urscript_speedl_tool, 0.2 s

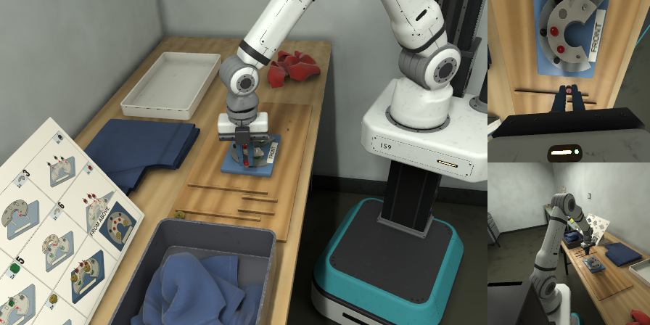R -33 648 836, 1 100 0, 100 -1 -5, 11. Base. Camera 721, -4 62 79, 100 6 0

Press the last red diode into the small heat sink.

speedl(in_tool([0.188, 0.003, -0.091, 0.00, 0.00, 0.00]), a=5)
rq_move(255)
set_base([0.000, 0.000, 0.00])
